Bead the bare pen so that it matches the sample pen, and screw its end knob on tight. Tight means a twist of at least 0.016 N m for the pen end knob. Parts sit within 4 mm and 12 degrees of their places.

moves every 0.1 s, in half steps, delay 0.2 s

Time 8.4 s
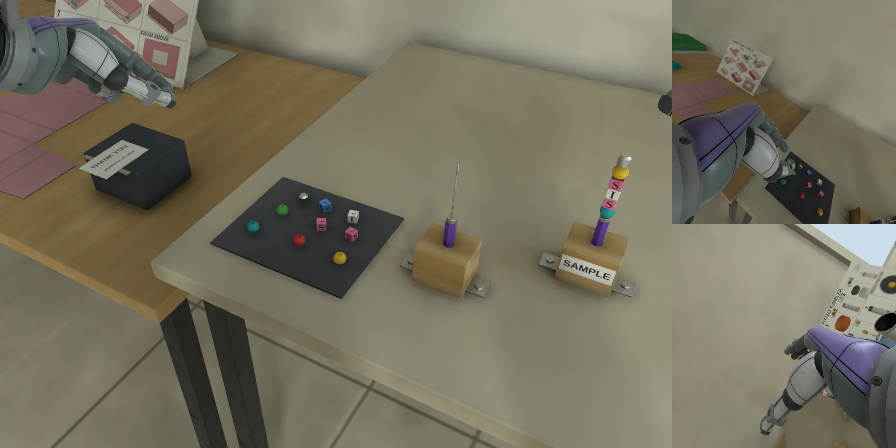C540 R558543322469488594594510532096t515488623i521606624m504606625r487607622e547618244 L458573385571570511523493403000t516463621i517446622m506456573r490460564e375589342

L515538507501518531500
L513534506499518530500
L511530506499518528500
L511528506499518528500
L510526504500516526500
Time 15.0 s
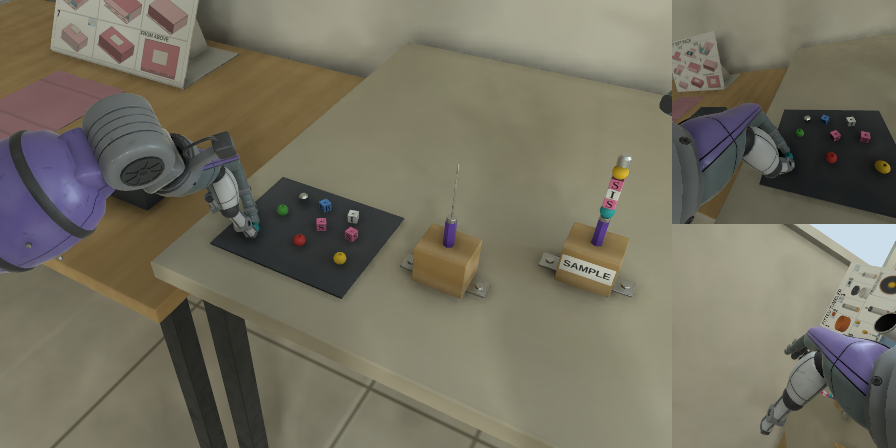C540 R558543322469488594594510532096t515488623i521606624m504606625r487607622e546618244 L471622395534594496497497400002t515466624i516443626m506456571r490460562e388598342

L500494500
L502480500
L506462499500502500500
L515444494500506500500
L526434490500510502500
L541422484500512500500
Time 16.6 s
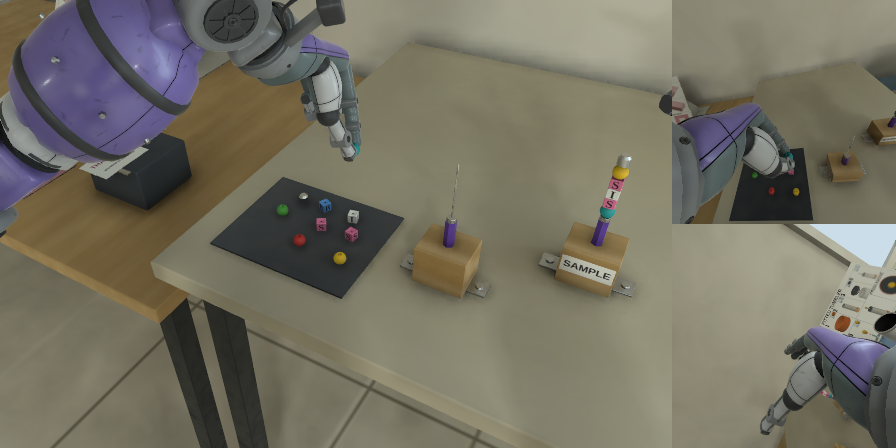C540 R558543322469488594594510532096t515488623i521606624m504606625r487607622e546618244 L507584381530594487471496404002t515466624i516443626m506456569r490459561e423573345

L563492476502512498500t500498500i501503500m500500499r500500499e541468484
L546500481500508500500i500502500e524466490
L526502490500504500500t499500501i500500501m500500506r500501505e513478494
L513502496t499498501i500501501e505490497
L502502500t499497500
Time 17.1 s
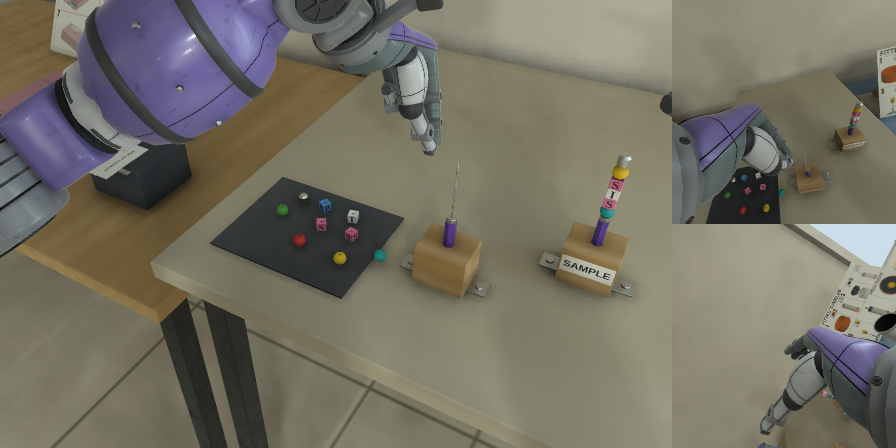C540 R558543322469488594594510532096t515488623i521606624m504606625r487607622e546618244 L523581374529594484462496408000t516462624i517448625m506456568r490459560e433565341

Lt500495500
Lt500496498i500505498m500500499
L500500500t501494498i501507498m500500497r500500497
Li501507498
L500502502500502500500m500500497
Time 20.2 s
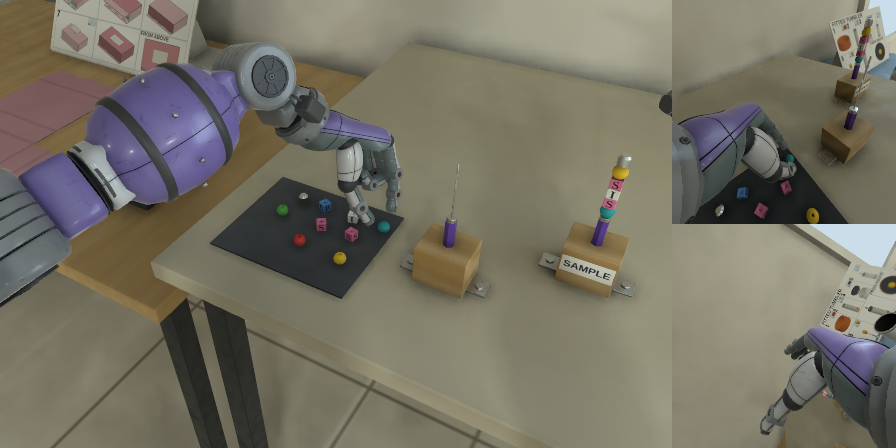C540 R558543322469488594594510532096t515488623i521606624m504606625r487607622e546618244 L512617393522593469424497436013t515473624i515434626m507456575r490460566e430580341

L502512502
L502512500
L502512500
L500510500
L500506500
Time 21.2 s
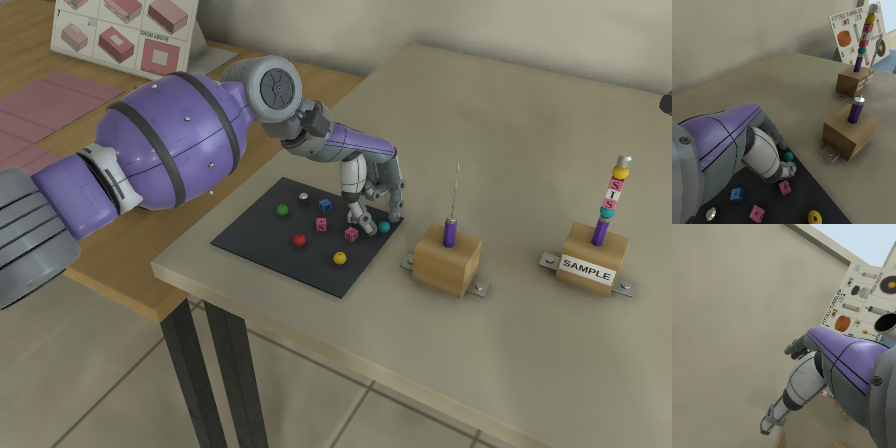C540 R558543322469488594594510532096t515488623i521606624m504606625r487607622e546618244 L513621393522593469423497436013t515473624i515434626m507456575r490460566e431579340

L500504500
L500508500
L500500500
hold
hold
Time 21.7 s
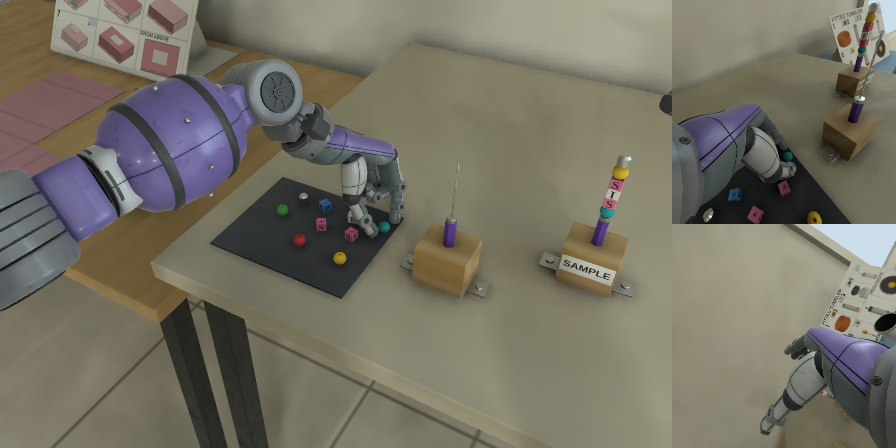C540 R558543322469488594594510532096t515488623i521606624m504606625r487607622e546618244 L513622394522593469423497436012t515473624i515434626m507456575r490460566e431579340

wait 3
Lt500496500i500505500
Lt500495500i500506500
Lt500495500i500507500
Lt500496500i501507500
Lt500496500i501507500
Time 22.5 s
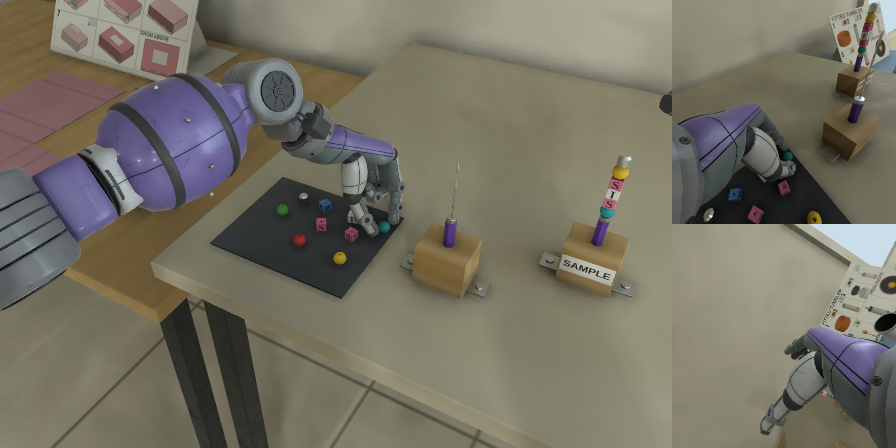C540 R558543322469488594594510532096t515488623i521606624m504606625r487607622e546618244 L513622394522593469423497436007t515469624i515438626m507456575r490460566e431579340

Lt500498500
Lt501496499i501506498m500500499r500500499
Lt501495498i501506497m500500497r500500497
hold
Lm500500497r500500497
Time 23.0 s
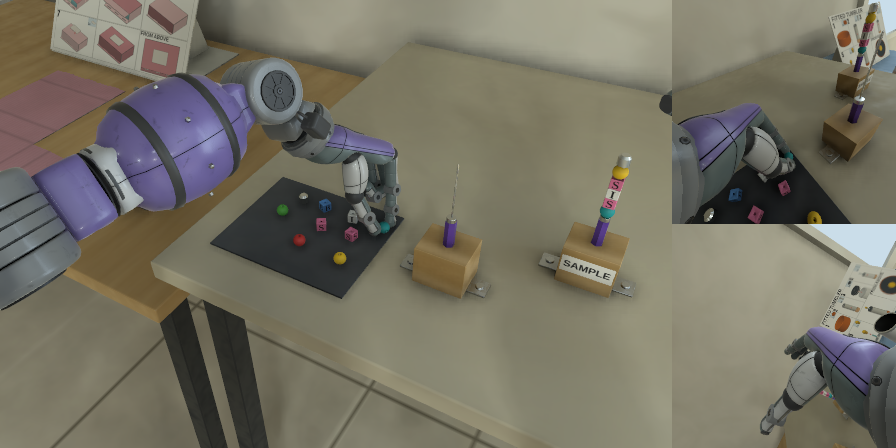C540 R558543322469488594594510532096t515488623i521606624m504606625r487607622e546618244 L513622394522593469423497436003t515468625i516443626m507456574r490460565e431579340

Li500504499m500500497r500500497
Lm500500497
Lt500496499m500500497r500499498
hold
hold
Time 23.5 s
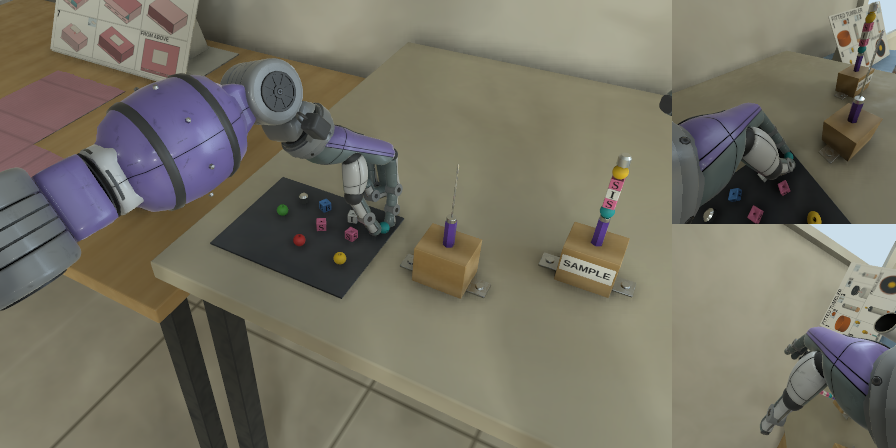C540 R558543322469488594594510532096t515488623i521606624m504606625r487607622e546618244 L513622393522593469423497436003t515467624i516443626m507456569r490460561e431579340

hold
hold
hold
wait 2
L498492500
L496484499
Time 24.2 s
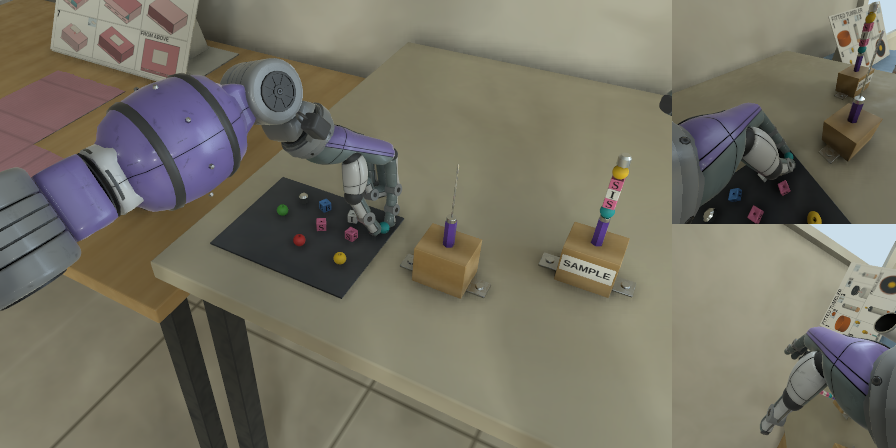C540 R558543322469488594594510532096t515488623i521606624m504606625r487607622e546618244 L513622393522593469423497436003t515467624i516443626m507456568r490459560e431579340

L490476500502500502500
L486474502505498505500
L478470500513498510500
L470472497519498517500
L464474496525498522500
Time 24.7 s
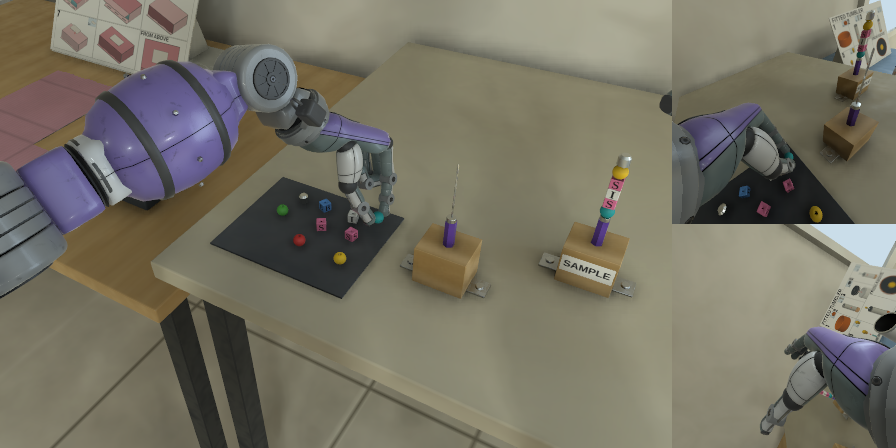C540 R558543322469488594594510532096t515488623i521606624m504606625r487607622e546618244 L510616394519595473424497435003t515467624i516443626m507456568r490459560e426579343

L460480496527496523500
L458486495527496523500
L456490495528496525500
L456492495528498525500t501495499
L458494495528498525500
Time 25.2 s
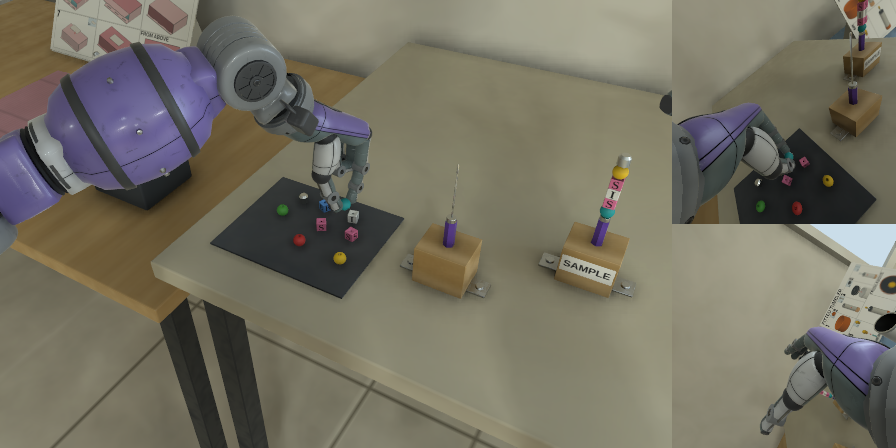C540 R558543322469488594594510532096t515488623i521606624m504606625r487607622e546618244 L499612394500600497427498432003t515467624i516443626m507456568r490459560e415577347

L458498497530496527500e475486506
L458502495530496527500t500495499m500500499e479482507
L456506497530496527500
L458508495528496527500
L458514497528496525500
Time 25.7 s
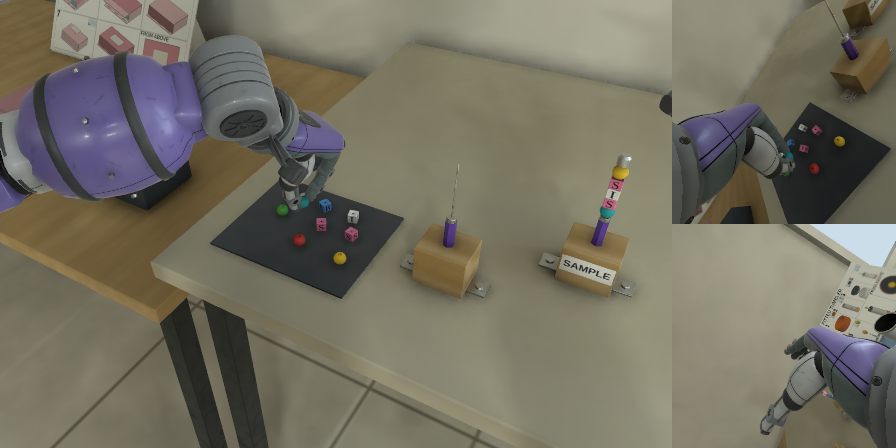C540 R558543322469488594594510532096t515488623i521606624m504606625r487607622e546618244 L487611393477594523429500430003t515467624i516443626m507456567r490459560e408574348

L460518496528498525500
L462524498528496525500
L468526497528496525500
L476530496526496525500
L486530496523498522500
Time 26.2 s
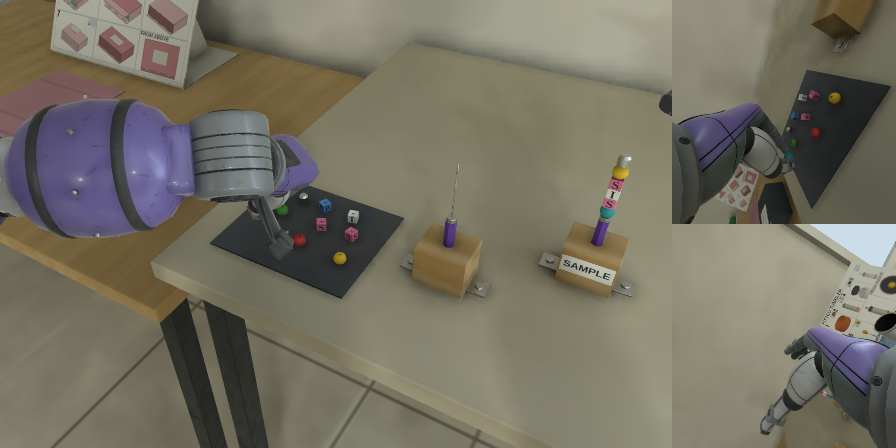C540 R558543322469488594594510532096t515488623i521606624m504606625r487607622e546618244 L476615394456578545431503427003t515467624i516443626m507456567r490459560e405576348

L492526499518498517500t500496499
L496522499513498510500m500500501
L498512500507498505500
hold
hold
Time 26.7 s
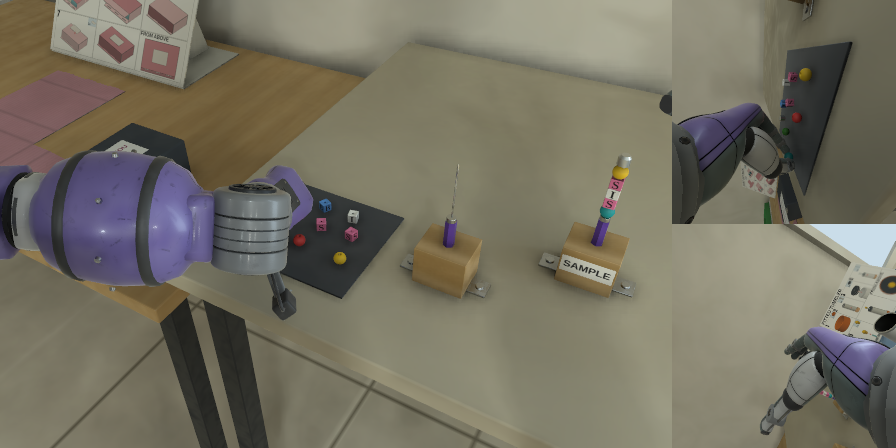C540 R558543322469488594594510532096t515488623i521606624m504606625r487607622e546618244 L473621393446565554432505427003t515467624i516443626m507456568r490459560e408579348

hold
L500502500
L500504500
L500504500
L500504500
L500504500
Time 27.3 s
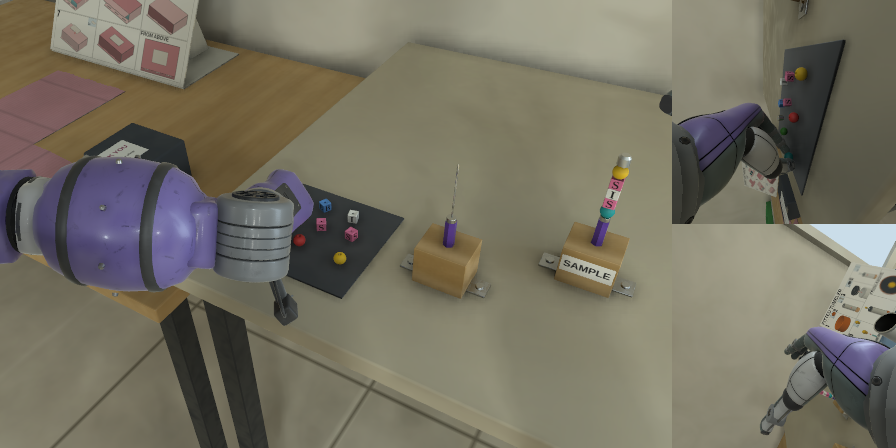C540 R558543322469488594594510532096t515488623i521606624m504606625r487607622e546618244 L473621393446565554432505427003t515467624i516443626m507456568r490459560e408579348

L500506500
hold
L500504500
L500504500
L500500500
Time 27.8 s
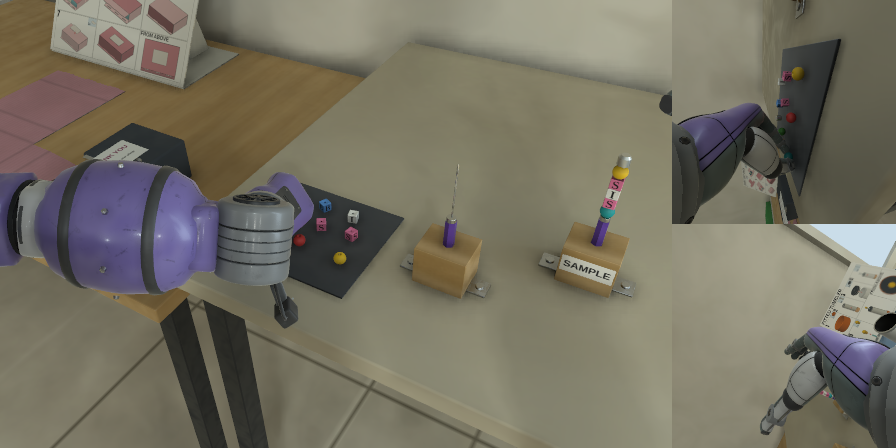C540 R558543322469488594594510532096t515488623i521606624m504606625r487607622e546618244 L473622393446565554432505427003t515467624i516443626m507456568r490459560e408580347

hold
hold
hold
hold
hold
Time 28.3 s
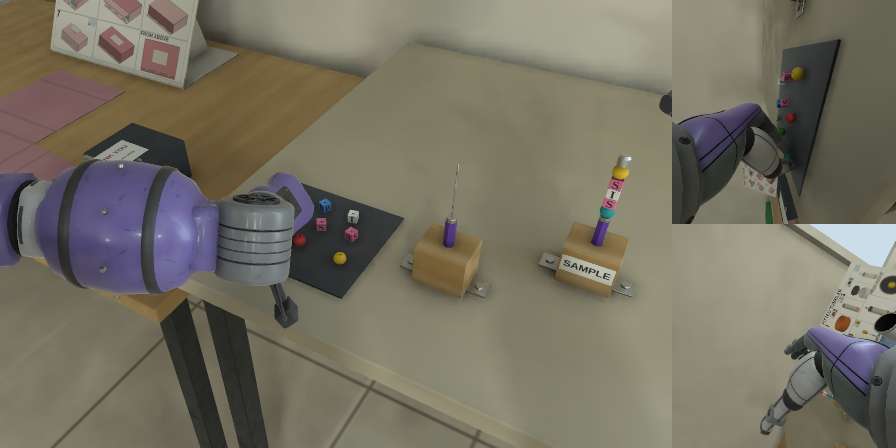C540 R558543322469488594594510532096t515488623i521606624m504606625r487607622e546618244 L473622393446565554432505427003t515467624i516443626m507456568r490459560e408580347

Lt501496499i500503499
Lt500498499i500502499
Lt500501500i500499500
hold
Lt500502500i500498500
Lt500502500i500498500
Lt500504500i499496500
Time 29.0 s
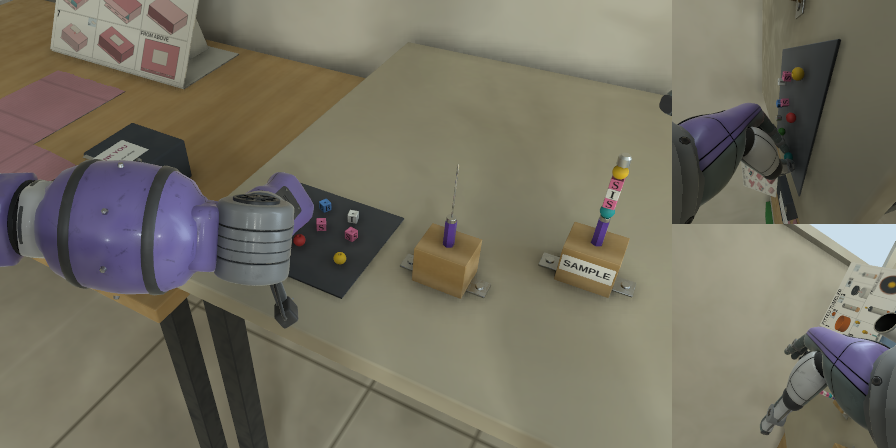C540 R558543322469488594594510532096t515488623i521606624m504606625r487607622e546618244 L473622393446565554432505427005t515469624i516442626m507456568r490459560e408580347

Lt500505500i499492500m500500502r500501503
Lt500503500m500501504r500501504
Lr500501505
Li500499500m500501503
L500498500m499500502r500500502
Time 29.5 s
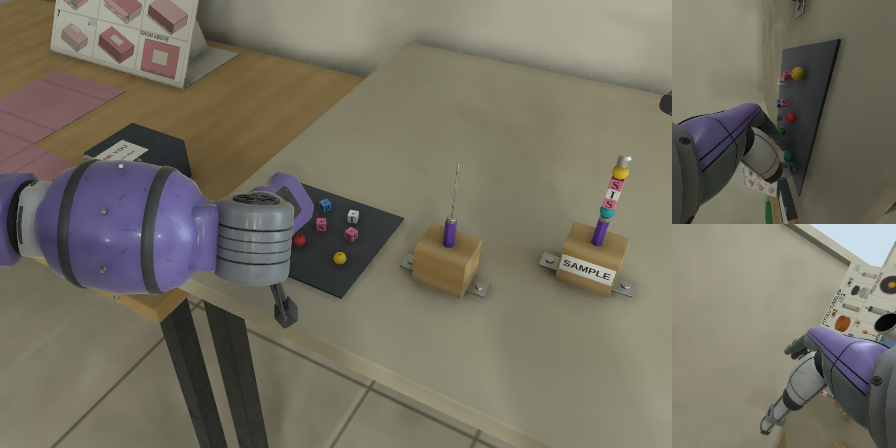C540 R558543322469488594594510532096t515488623i521606624m504606625r487607622e546618244 L473622393446565554432505427013t514473624i515434626m507456571r490460563e408580347

L500494500498500498500
L500490500493498491500m500499501
L498488502488496484500
L497486504483492477500m500500501
L495486503482492475500
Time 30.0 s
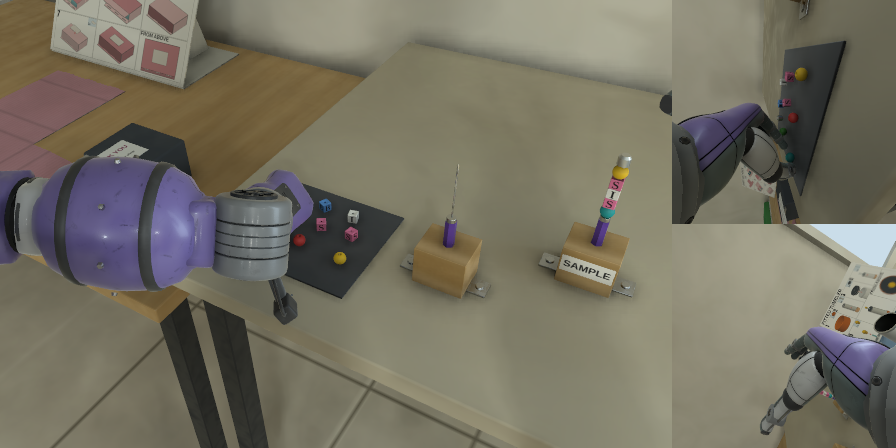C540 R558543322469488594594510532096t515488623i521606624m504606625r487607622e546618244 L473621393448568552433505426014t514474624i515433626m506456574r490460566e406579348

L495486503482492475500
L496484501480490472500
L496484501480490472500
L496484501478490470500
L491484503478490470500e469498501
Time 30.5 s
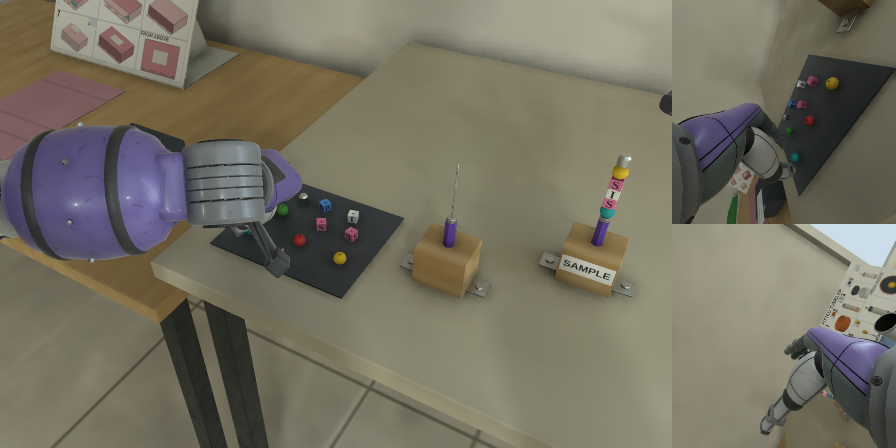C540 R558543322469488594594510532096t515488623i521606624m504606625r487607622e546618244 L473618393463586535441507420013t514474624i515433626m506457574r490460566e400580348

L489484502478490470500
L489484502478492470500
L490488500478490470500
L488490500478490470500
L488494500478490470500
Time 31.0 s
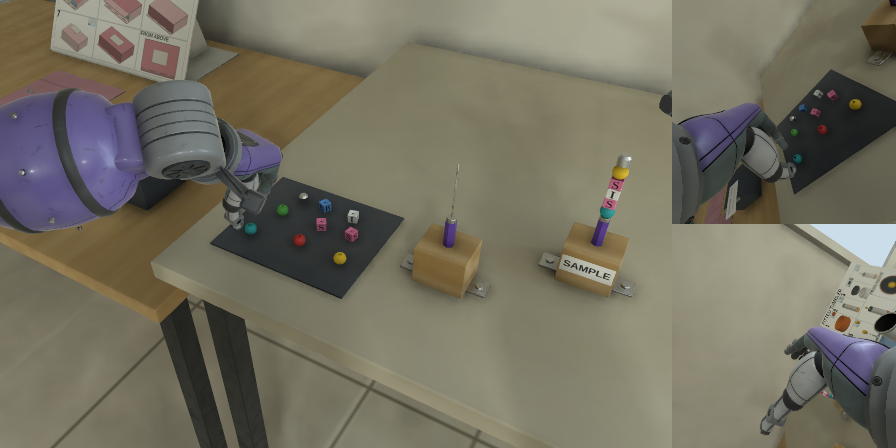C540 R558543322469488594594510532096t515488623i521606624m504606625r487607622e546618244 L472614393485598516449506414013t514474624i515433626m506457574r490460566e392581348

L488496500478490470500
L488500498480492472500
L488502498480492472500
L490506500480492472500
L494508501480490474500e475512492
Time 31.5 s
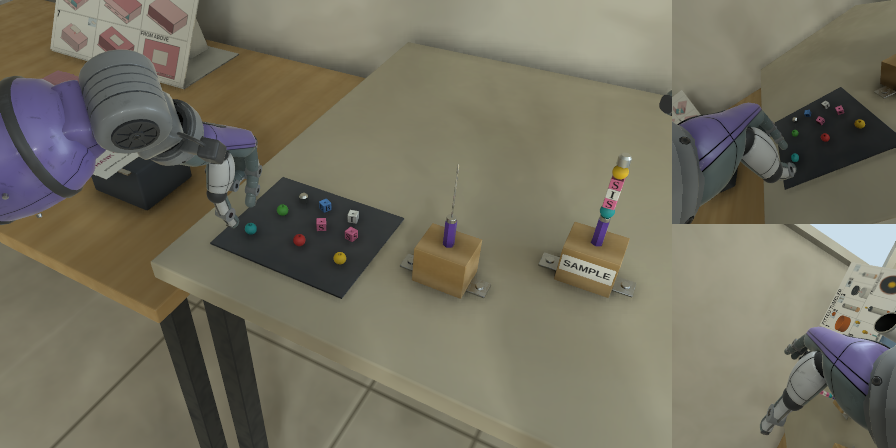C540 R558543322469488594594510532096t515488623i521606624m504606625r487607622e546618244 L470613392510599497457502410013t514474624i515433626m506457574r490460566e384585346

L496508501482492475500
L496506501489494482500
hold
hold
hold
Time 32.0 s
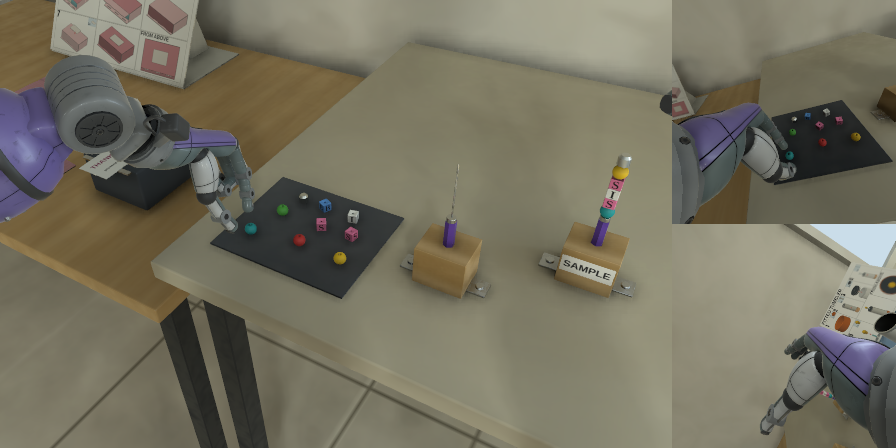C540 R558543322469488594594510532096t515488623i521606624m504606625r487607622e546618244 L469615392530594485464497407013t514474624i515433626m506457574r490460566e379588344

L507510509
L512520516498502500500
L512528516
L508526511500502500500
L503522505
